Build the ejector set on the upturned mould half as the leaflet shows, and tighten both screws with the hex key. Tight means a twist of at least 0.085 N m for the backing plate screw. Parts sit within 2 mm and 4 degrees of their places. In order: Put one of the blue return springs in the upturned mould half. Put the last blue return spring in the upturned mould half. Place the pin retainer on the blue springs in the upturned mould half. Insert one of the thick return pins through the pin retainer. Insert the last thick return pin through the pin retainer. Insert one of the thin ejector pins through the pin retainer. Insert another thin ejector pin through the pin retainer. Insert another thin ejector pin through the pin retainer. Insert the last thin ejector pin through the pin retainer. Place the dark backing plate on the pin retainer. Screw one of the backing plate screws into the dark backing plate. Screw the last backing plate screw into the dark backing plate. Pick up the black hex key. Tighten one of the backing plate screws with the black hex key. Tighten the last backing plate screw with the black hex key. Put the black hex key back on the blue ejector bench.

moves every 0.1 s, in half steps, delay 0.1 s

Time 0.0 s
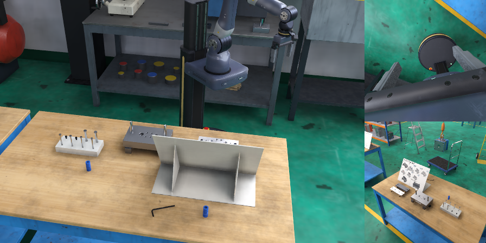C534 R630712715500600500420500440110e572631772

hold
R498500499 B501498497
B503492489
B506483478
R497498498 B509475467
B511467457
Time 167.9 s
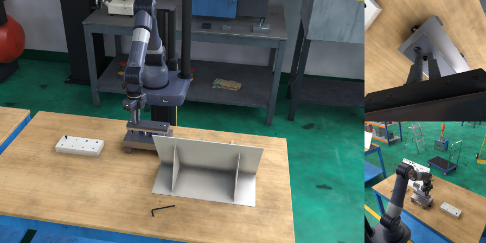C534 R452751625500600500535500594014e460643693

R499500502500386500500
R499500502500384500500
R499498502501386498500
R502498501501388498500
R500500500500386500500
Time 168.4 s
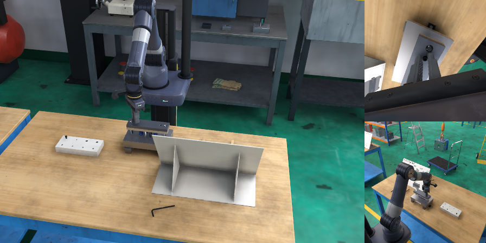C534 R452751625500600500433500574014e460643693

R499500502500386500500
R499498502500384500500
R499498502500386500500
R499498502500386500500
R501500503500386500500
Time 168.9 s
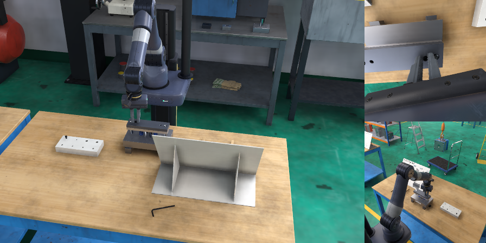C534 R452751625500600500403500475014e460643693

R501500503500386500500
R499498502500386500500
R499498502500384500500
R499498502500386500500
R499498502500386500500
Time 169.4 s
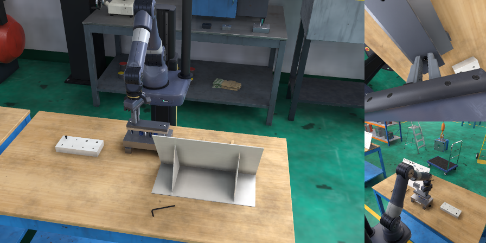C534 R452751625500600500476500403014e460643693

R499498502500384500500
R499500502500392500500
R499500502500434500500
R499500502500476500486
hold
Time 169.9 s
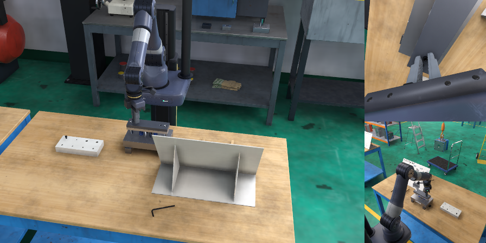C534 R452751625500600500556500417014e460643693

hold
hold
R499498502498508499500
R499498502498548499500
R499498502500592500500
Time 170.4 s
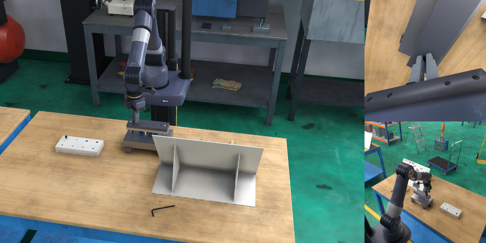C534 R452752625500600500555500417008e460643693

R499498502500612500500
R499498502500614500500
R499498502500616500500
R499498502500616500500
R499498502500612500500
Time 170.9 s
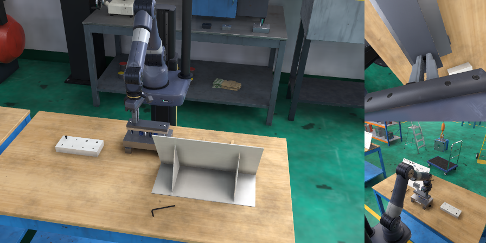C534 R452752625500600500450499413008e460643693

R499498502500612500500
R499498502500612500500
R501498503500616500500
R501498503500616500500
R501498503500612500500
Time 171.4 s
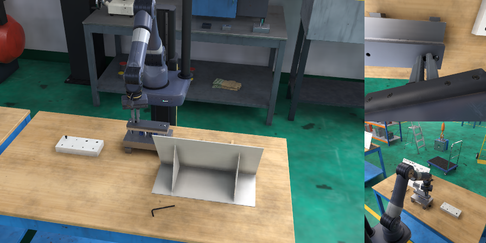C534 R452752625500600500400500504008e460643693

R501498503500614500500
R501498503500616500500
R501498503500616500500
R501498503500616500500
R501498503498612499500
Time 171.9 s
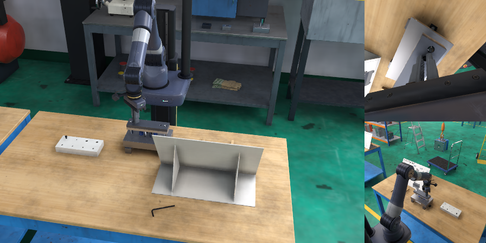C534 R452752625500600500448500585008e460643693

R501498503498614499500
R502498501500614500500
R500498500500616500500
R502498501500612500500
R502498501500614500500
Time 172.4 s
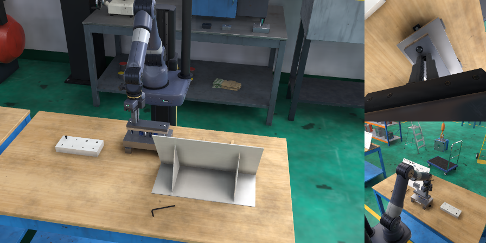C534 R452752625500600500560500580008e460643693

R500496500498614499500
R500496500498606499500
R500496500500566500500
R500496500500524500500
hold
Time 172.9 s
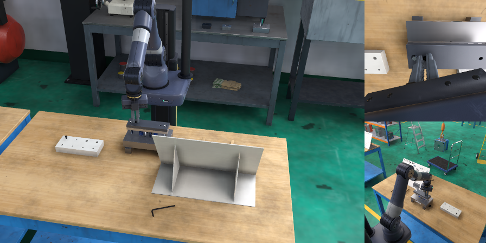C534 R452752625500600500600500510008e460643693

hold
R501496503500500500514
R501496503500500500508
hold
R499500502
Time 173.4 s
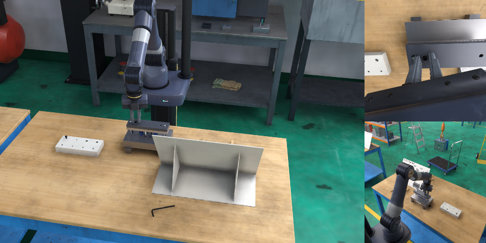C534 R452751625500600500600500509016e460643693

hold
hold
R499482502498498499500
R494466503498490499500
R476474502500462500500
R459492500500432500505
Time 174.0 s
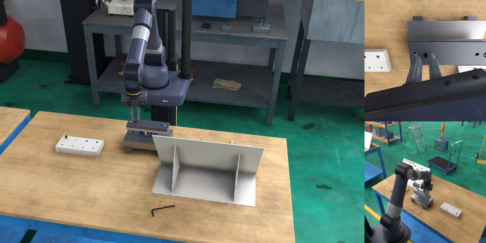C534 R450747625500600499598500522016e460641695

R449500501500416500500
R448500503500412500500
R451502502500412500497
R452502500500414500500
R449502501499412502500
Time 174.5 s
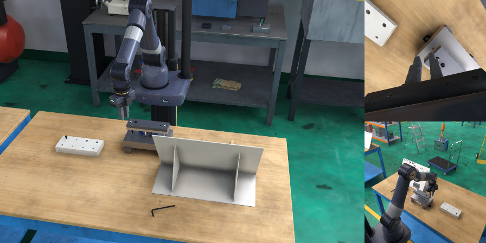C534 R436747625500600500551500586018e454643694

R448502503499412502500
R448502503500412500500
R449502501500412500500
R451502502500414500505
R451502502500412500503
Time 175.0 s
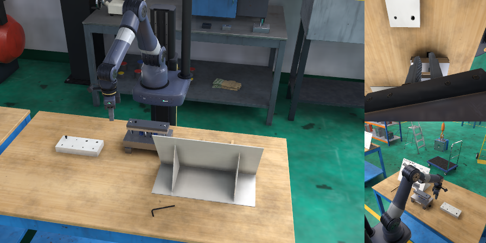C534 R423748625500600500478500597018e449644693

R451502502500412500500
R449502501500412500500
R449500501500412500500
R451502502500412500500
R451502502500412500504
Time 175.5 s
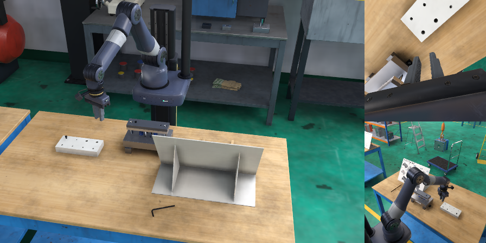C534 R409749625500600500413500549021e442648691

R451502502500412500500
R449500501499414502500
R451502502499414502500
R451502502500412500500
R452502500500414500500
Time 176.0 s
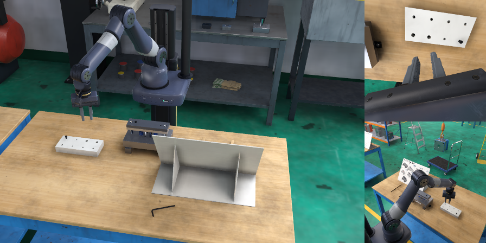C534 R395750625500600500405500468025e435651689

R451502502500412500500
R451500502500412500500
R449500501498412499500
R451502502498414499500
R452506503500416500500
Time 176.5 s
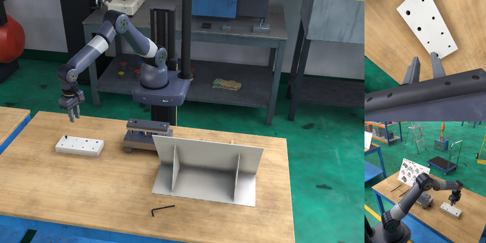C534 R380750625501600500468500405025e426658687

R455510502500420500500
R461518501499432502500
R467532502499442502500
R478548502500456500500
R486556501498472499500
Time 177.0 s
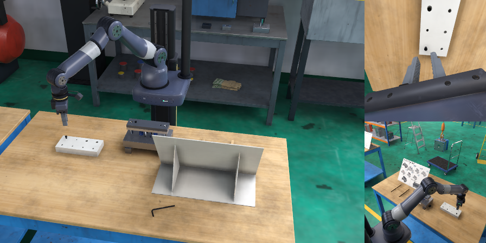C534 R370758625500600501528501404025e419666684

R492552502497486501500
R496542503499494502500
R502522501
R502506501
hold
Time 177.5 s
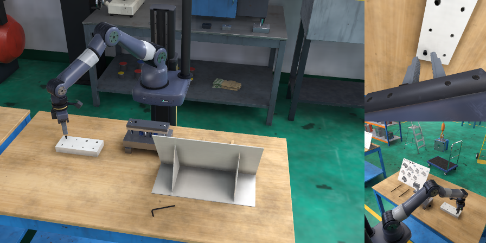C534 R369767625500600500535500406025e417670683

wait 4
R503498502
hold
hold
hold
R499514502
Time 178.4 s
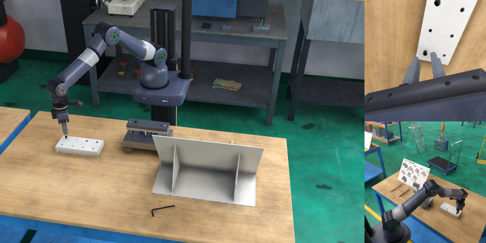C534 R369767625500600500534500406025e417670683

R499530502
R501532503
R501526503
R502514501
hold
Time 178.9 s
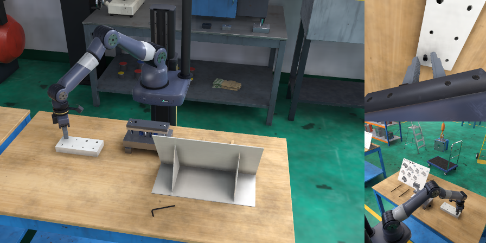C534 R369774625500600500534500406025e416673681

hold
R501498503500500500475
hold
hold
hold
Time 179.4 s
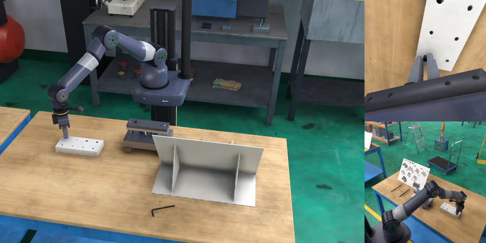C534 R369774625500600500534500406009e416673681

hold
hold
R502480501
R502456501
R500428500
R501412503
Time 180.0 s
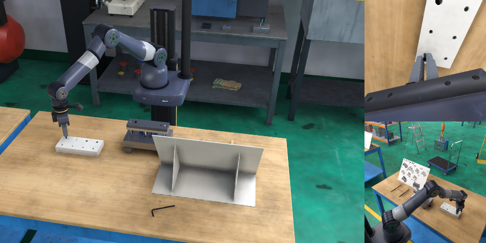C534 R369768625500600500534500406008e418669683

R506400501500498500500
R515408502
R531422499501494498500
R547436499500490500500
R568456497500488500500
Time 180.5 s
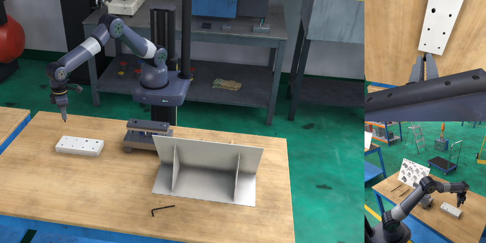C534 R373744625500600500538500407008e425658688

R583472499500486500500
R598486498500482500500
R605494497501480498500
R608498496501480498500
R610500496500480500500
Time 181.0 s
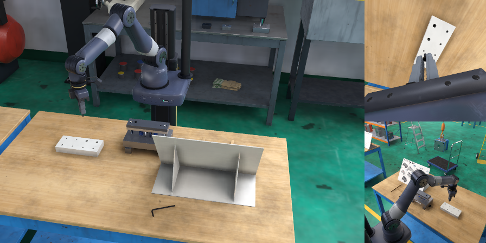C534 R396739624500600500550500414008e437650691

R608498496498480499500
R608498496499480497500
R607498498501480498500
R609498497500478500500
R608498496500478500500
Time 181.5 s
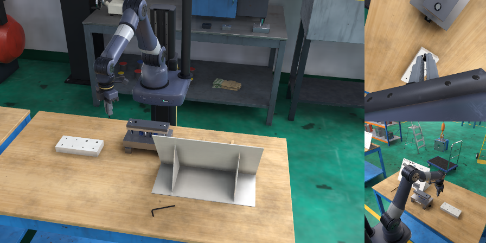C534 R429739623500600500568500427008e453642695

R608500496501480498500
R608498496499480497500
R605498497498480499500
R608498496500480500500
R608500496501480498500
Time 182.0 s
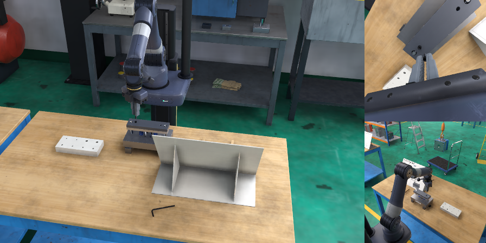C534 R459739621499600500581500441008e465641696

R599502496499482497500
R584504497498484499500
R551512499500490500500
R522520501
R503516502
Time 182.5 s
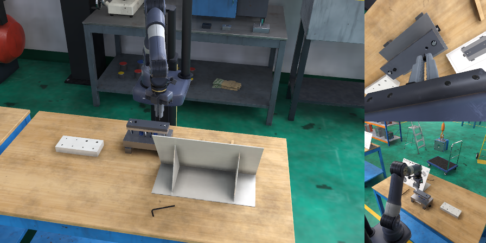C534 R480741620499600500588501453008e472642694

hold
R499498502
R499498502
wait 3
R496500503
hold
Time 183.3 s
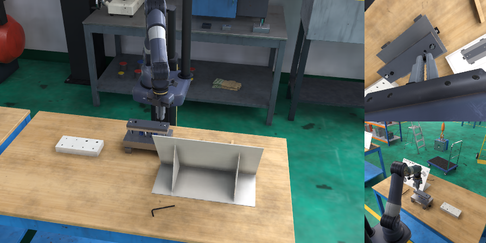C534 R480743620500600500588500453008e472643693

hold
hold
R499510502
R499520502
R501520503
R500516504
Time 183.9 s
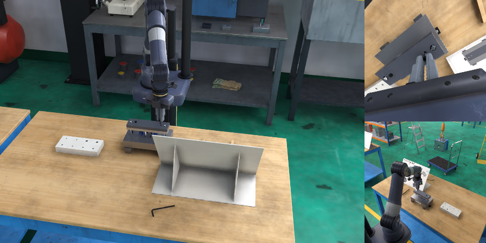C534 R480747620500600500588500453008e472643692

R499510502
hold
R499498502
hold
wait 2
R499504502
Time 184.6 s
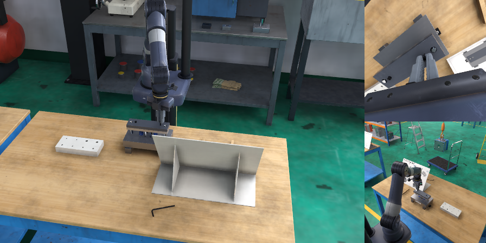C534 R481748621500600500588500453008e472644691

R499510502
R499512502
R499510502
R499506502
R499502502498506499500
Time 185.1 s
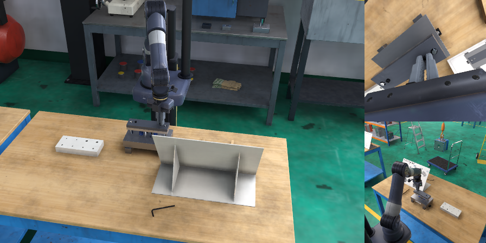C534 R480751621500600500588501453008e472645690

R499500502498548499500
R499500502500594500500
R499500502500612500500
R499500502500614500500
R499500502500614500500
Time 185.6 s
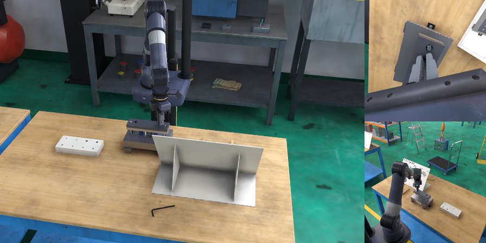C534 R480751621500600500528500404008e472644690

R499500502500618500500
R499500502500616500500
R499500502500616500500
R498500503500618500500
R498500503500616500500
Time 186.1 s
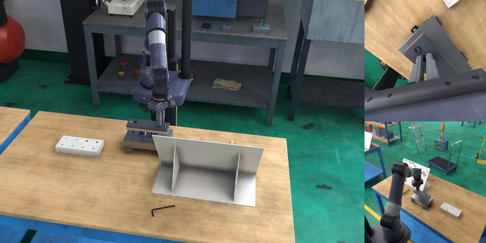C534 R480751620500600499426500433008e472644690

R498500503500616500500
R499500502502616501500
R501500503503618499500
R500500504500616500500
R500500504500616500500
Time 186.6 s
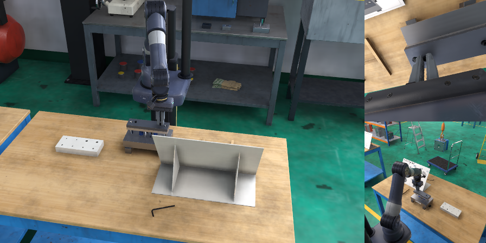C534 R480751620500600500403500526008e472645690

R501500503500616500500
R501500503500614500500
R501500503500616500500
R501500503500616500500
R501500503500616500500
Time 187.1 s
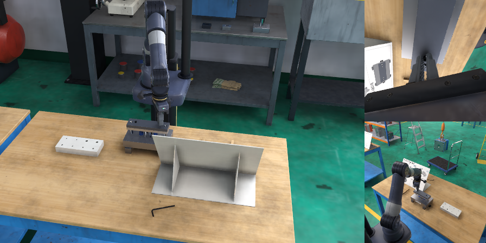C534 R480751621500600500492500600008e472645690

R501500503500616500500
R501500503500616500500
R501500503500614500500
R501500503500608500500
R501500503500566500500
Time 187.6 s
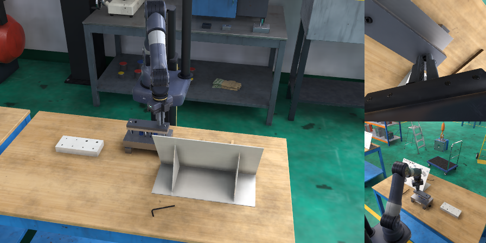C534 R480751621500600500578500562008e472645690

R499500502500524500500
hold
hold
R501500503500500500514
R501500503500500500506
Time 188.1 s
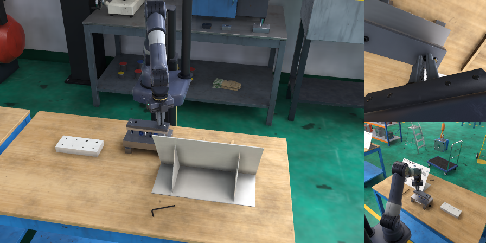C534 R480751621500600500589500545014e472645690

R500500500500492500500
R498498499500450500500
R499498502498408499500
R499498502498390499500
R499498502500388500500
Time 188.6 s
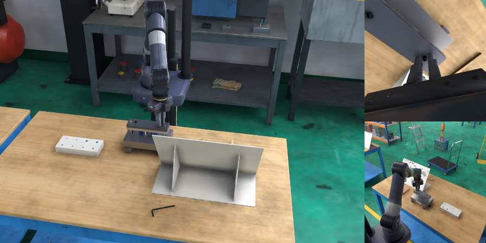C534 R481751621500600500559500580014e472645690

R499498502500384500500
R499498502501384498500
R499498502501384498500
R497500501500386500500
R499500502500386500500
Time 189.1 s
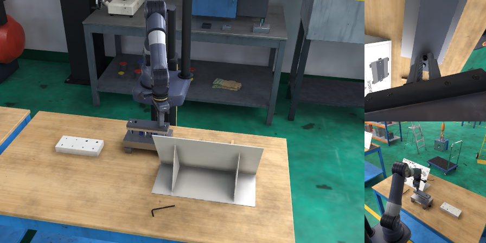C534 R480751620500600500445500584014e472645690

R499500502500388500500
R499498502499386497500
R499498502501388498500
R498498503500388500500
R499500502500384500500
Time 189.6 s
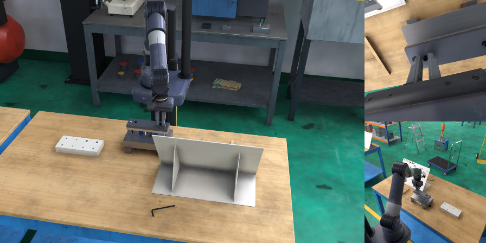C534 R481751621500600500400500502014e472645690

R499498502500386500500
R499498502500384500500
R499498502499384497500
R499500502501386498500
R499500502500386500500
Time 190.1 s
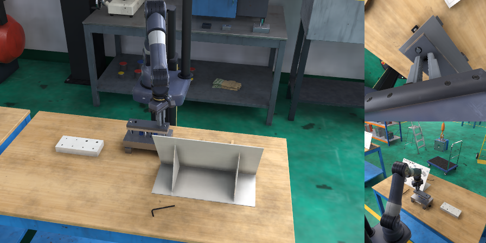C534 R481751621500600501463501407014e472645690

R499498502498388499500
R499498502498386499500
R497500501500386500500
R499500502500386500500
R499498502500392500500
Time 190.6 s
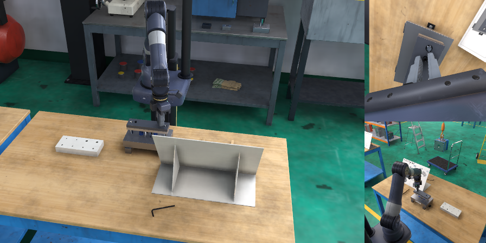C534 R481751620500600500564500423014e472645690

R499498502500432500500
R499498502500476500486
hold
hold
hold
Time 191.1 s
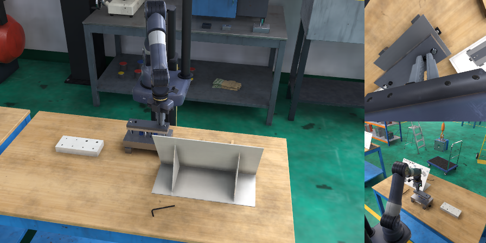C534 R480751621500600500584501446009e472645690

R499498502498510499500
R499498502498550499500
R499498502500592500500
R499498502500612500500
R499498502500612500500
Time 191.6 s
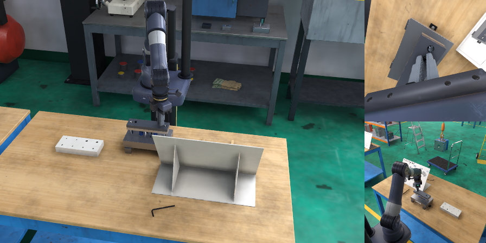C534 R480751621500600500540500408009e472645690

R499498502500614500500
R499498502500614500500
R499498502500612500500
R499498502500612500500
R499498502500614500500
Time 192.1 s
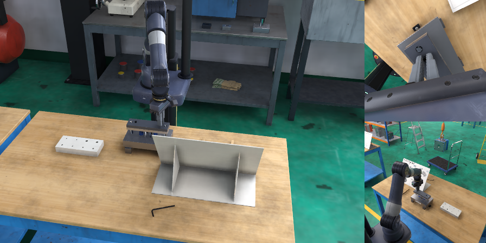C534 R480751620500600500446500416009e472645690

R499498502500614500500
R499498502500612500500
R498498503500614500500
R500498504500616500500
R501498503502614501500
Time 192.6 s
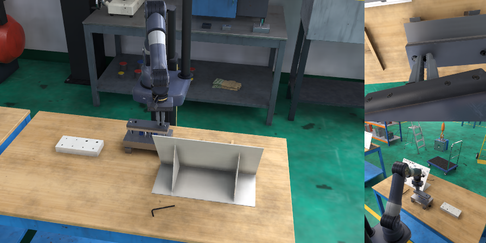C534 R480751620500600500402500518009e472645690

R501498503502616501500
R501498503500614500500
R501498503500612500500
R501498503500616500500
R501498503500612500500
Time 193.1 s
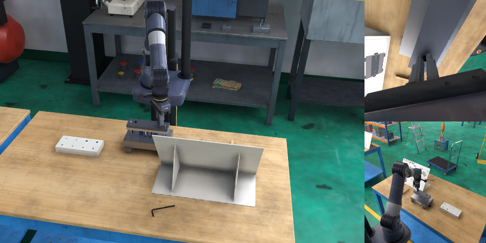C534 R480751621500600500472500596009e472645690

R501498503500614500500
R501498503500616500500
R501498503500616500500
R501498503500614500500
R501498503499604502500
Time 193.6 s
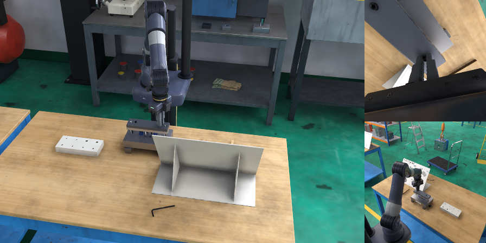C534 R480751621500600500573500569009e472645690

R499498502500564500500
R499498502500522500500
R499498502500504500500
hold
R499498502500500500514
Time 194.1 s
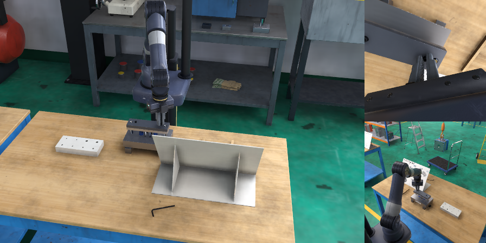C534 R480751621500600500589500545009e472645690

R499498502500500500506
R499498502500492500500
R499498502500452500500
R499498502498408499500
R499500502499388497500
